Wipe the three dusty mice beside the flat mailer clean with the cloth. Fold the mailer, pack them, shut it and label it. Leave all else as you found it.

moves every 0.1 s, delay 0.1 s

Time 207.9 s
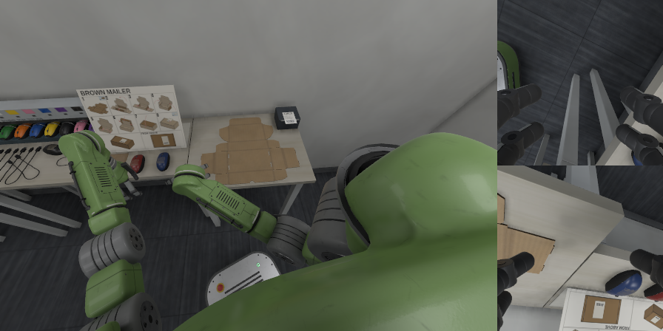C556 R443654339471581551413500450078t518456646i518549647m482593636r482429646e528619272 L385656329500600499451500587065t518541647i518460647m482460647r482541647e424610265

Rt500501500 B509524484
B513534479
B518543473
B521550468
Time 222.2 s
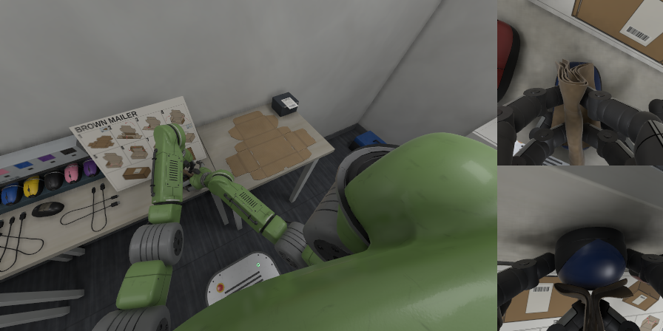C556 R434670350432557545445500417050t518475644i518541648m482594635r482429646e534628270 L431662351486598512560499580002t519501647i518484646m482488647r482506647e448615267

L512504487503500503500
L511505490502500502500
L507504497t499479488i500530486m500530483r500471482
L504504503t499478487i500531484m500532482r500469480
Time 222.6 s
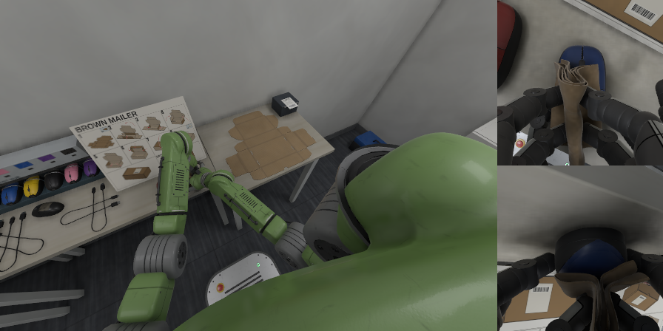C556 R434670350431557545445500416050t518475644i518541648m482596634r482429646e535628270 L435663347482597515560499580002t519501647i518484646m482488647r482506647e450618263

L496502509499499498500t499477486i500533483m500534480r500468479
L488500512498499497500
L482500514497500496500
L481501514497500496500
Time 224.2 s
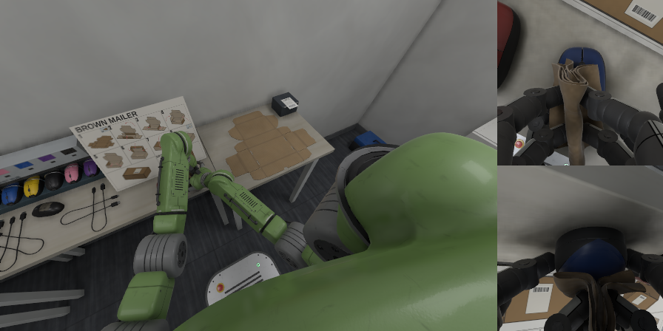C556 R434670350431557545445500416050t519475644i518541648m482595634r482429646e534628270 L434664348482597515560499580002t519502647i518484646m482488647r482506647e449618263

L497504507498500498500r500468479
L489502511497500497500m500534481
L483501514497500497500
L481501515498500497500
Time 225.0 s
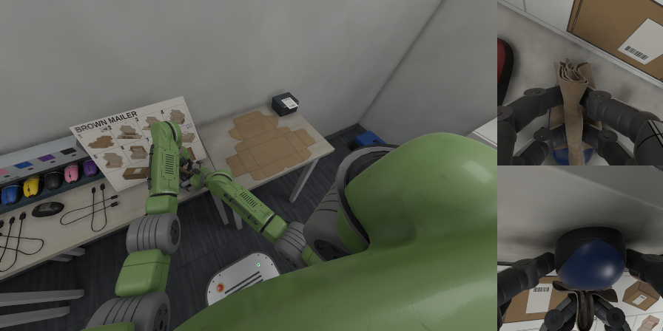C556 R434670350431557545445500416050t519475644i518541648m482595635r482429646e534628270 L426664355490599508560500580002t519502647i518484646m482488647r482506647e444611274

L508498487502500502500t499479487i500530485m500531483r500470481
L514500486503500504500t499477486i500533483m500534481r500468479
L518503487503500504500
L518506488503500504500
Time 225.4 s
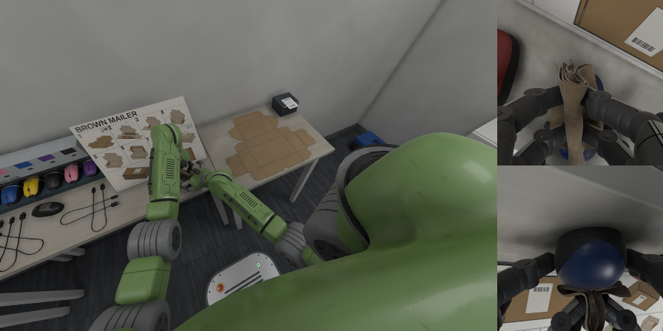C556 R434670350432557545445500417050t519475644i518541648m482595635r482429646e534628270 L430663351486598511560499580002t519502647i518484646m482488647r482505647e447615267

L515508489502500503500
L511509491501500502500
L501507498499500500500
L494504504498500498500
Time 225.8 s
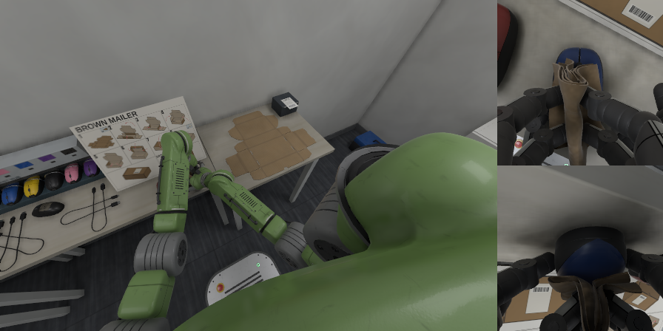C556 R434670350431557545445500416050t519475644i518541648m482595635r482429646e534628270 L434664348482597515560499580002t519502647i518484646m482488647r482505647e449617264

L493504504
hold
hold
hold
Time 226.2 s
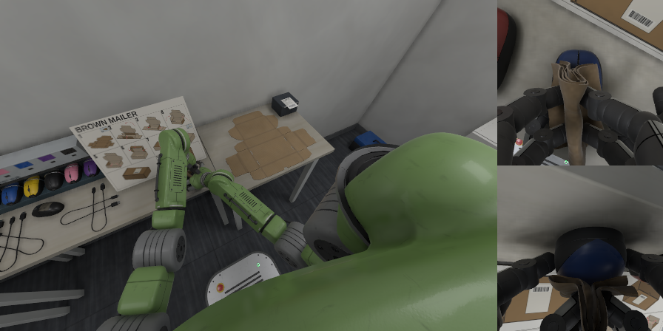C556 R434670350431557545445500417050t519475644i518541649m482595635r482429646e534628271 L433664350485598513560499580002t519502647i518484646m482488647r482506647e448616266

Rt500482501i500510500
Rt500471500i500516499
Rt500468500i500521498
Rt500488500i500509498
Rt500504501i500497499
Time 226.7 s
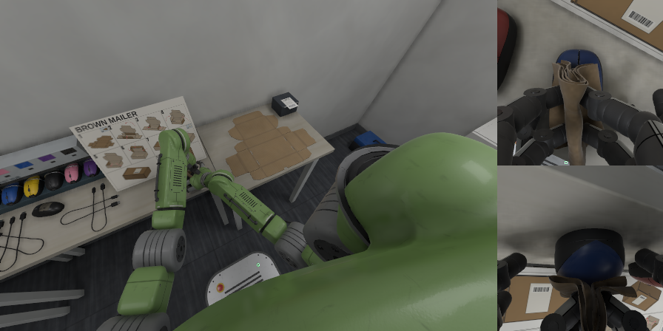C556 R434670350432557545445500417097t519445644i518558647m482595635r482429646e534628271 L433664350485598513560499580002t519502647i518484646m482488647r482506647e448616266

Rt500509502i500492499
Rt500508501
Rt500506500
hold
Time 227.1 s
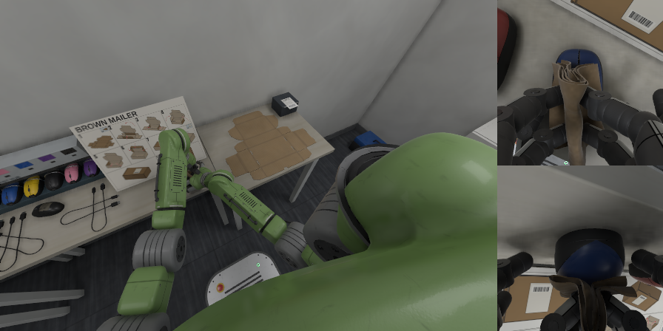C556 R434670350432557545445500417079t519456646i518550646m482595635r482429646e534628271 L433664350485598513560499580002t519502647i518484646m482488647r482506647e448616266

Ri500499500
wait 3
Rt500499500
R500500500
hold
hold
R505490492499503498500 L493486503
R510478484497506495500 L486468505499500500500
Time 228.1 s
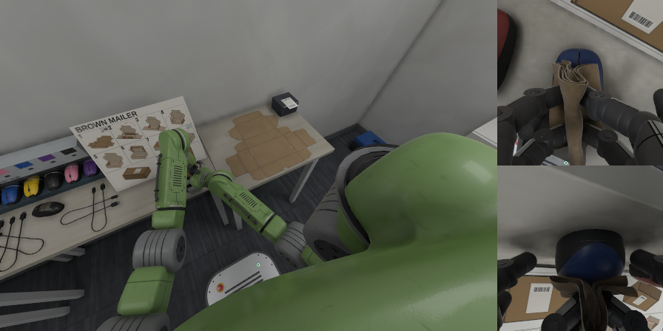C556 R434670350432558545445500417077t519457646i518550646m482595635r482429646e535628270 L433664350485598513560499580002t519502647i518484646m482488647r482506647e448616266

R513470480494506492500 L476458502498500498500t499479487i500529485m500530483r500471482
R514469480491506489500 L469462494497500497500t499485492i500520491m500522490r500480489
R513472484488504485500 L463467490496500496500t499488494i500516494m500517493r500484492
R510477488487502483500 L463472489496500495500
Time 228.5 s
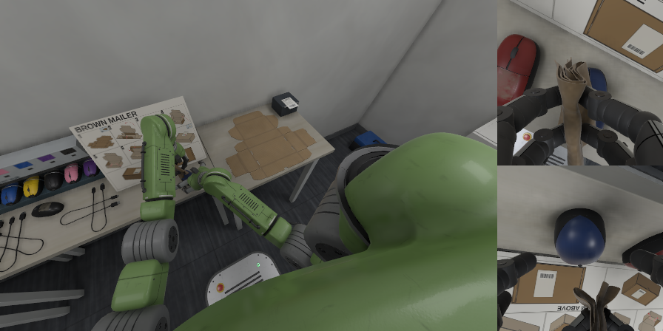C556 R440659342444570545438500422077t519457646i518550646m482595635r482429646e536621268 L422649349487599510560500580002t519502647i518484646m482488647r482506647e442606270

R506485494491500488500 L476483493
L490493497
Lt499487494i500518493m500519492r500482491
Lt499488494i500517494m500518493r500483492
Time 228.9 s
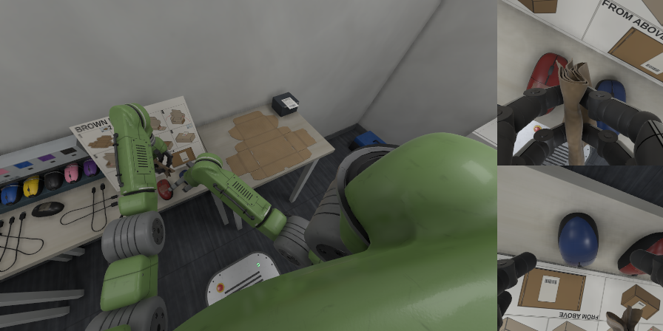C556 R443654340454581537437500422077t519457646i518550646m482595635r482429646e533617271 L414643347492599507560499580002t519502647i518484646m482488647r482506647e439602271

hold
hold
L500500499499500500500
R494500498500494500500 L494500495499494500500
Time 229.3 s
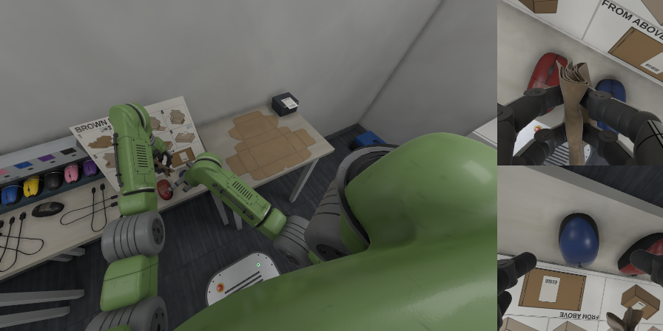C556 R443654340454581537437500422077t519457646i518550646m482595635r482429646e532617271 L414643347491599507560500580002t519502647i518484647m482488647r482506647e438602271

R485500495500482500500 L483499488500482500500
R478499493500473500500 L474498483501473500500
R475499492500470500500 L470498481500470500500t500487493i500518492m500519491r500481490
R474499492500470500500 L470498481500470500500t500485492i500522491m500522489r500478488
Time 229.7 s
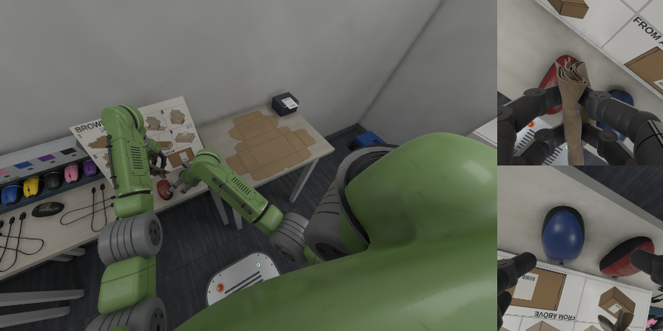C556 R436654338446581524460500408077t519457646i518549646m482595635r482429646e527617276 L407642342490599504536500593002t519502647i518484647m482488647r482506647e435603269

R474499493500470500500 L470498481500470500500t500486493i500519492m500520491r500480490
R474499493500470500500 L471498480499470500500t500488494i500517494m500517493r500483492
R474499493500470500500 L471498480499470500500
R480499494500476500500 L477498485500476500500
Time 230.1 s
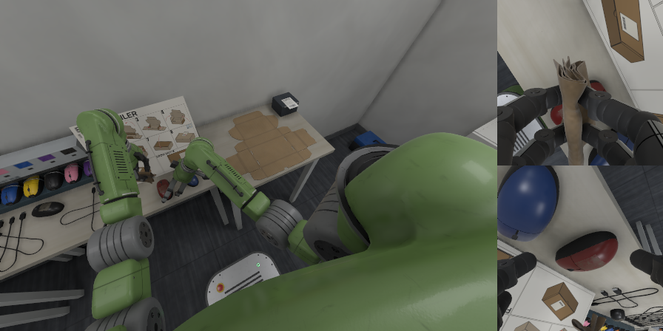C556 R425654334442581499502500400077t519457646i518549646m482595635r482429646e517615285 L395642334490599499494500600002t519502647i518484647m482488647r482506647e430603267

R490498497500487500500 L488499492500488501500m500517492
L498499497
hold
L503498499500500500500
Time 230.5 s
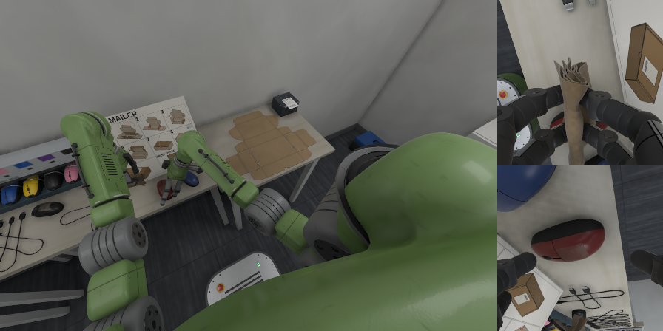C556 R421654333443581489519500402077t519457646i518549646m482595635r482429646e514613288 L390642331489599498478500598002t519502647i518484647m482488647r482506647e430603266

hold
hold
L500500500
hold
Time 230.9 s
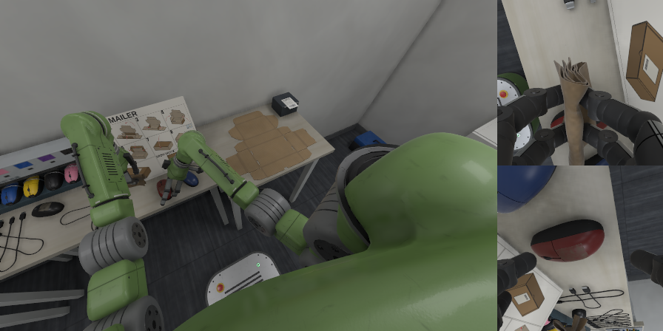C556 R421654333443581489519500402077t519457646i518549646m482595635r482429646e514613289 L390642331490599498478500598002t519502647i518484647m482488647r482506647e429603267

B500501500
B501507500
B503515500
R499500498 B504525500
